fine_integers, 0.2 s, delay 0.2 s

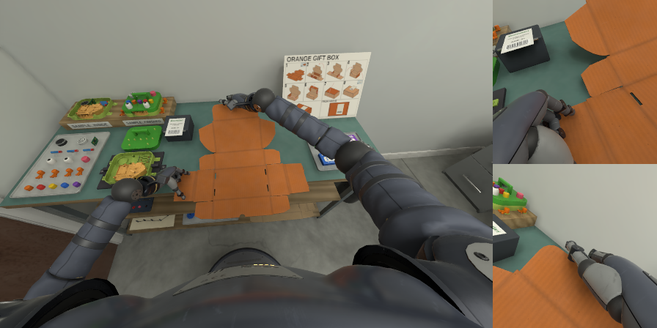R 699 -15 140, 19 27 -94, 92 29 27, 0, tips 64 96 80, 23 81 105, 5 84 111, -13 78 106, -32 68 91. L 453 206 14, -1 -43 -90, -100 3 0, 67, tips 13 12 122, 17 -97 127, 6 -43 74, -10 -40 67, -21 -39 60. Base. Head -6 56. Camera 119 -8 612, 56 -6 -83, -10 -99 0
69922,-1492,14004,-17889,-25264,-5275,0,6414,9598,7982,2285,8147,10482,451,8432,11119,-1329,7845,10567,-3198,6847,9120,45308,20624,1435,19461,-20011,4359,6678,1269,1170,12235,1697,-9680,12654,606,-4336,7432,-1003,-3998,6654,-2138,-3896,5961,0,0,0,-1049,9757

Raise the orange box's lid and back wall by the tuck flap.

62743,-832,20537,-16994,-25460,-3679,0,6422,9592,7984,2313,8036,10466,448,8419,11115,-1359,7814,10554,-3203,6836,9116,45235,20695,404,19442,-19896,4046,7320,1419,1150,12330,1275,-11153,12093,608,-4399,7463,-1012,-3994,6674,-2064,-3883,5947,5,0,-2,-1055,9755
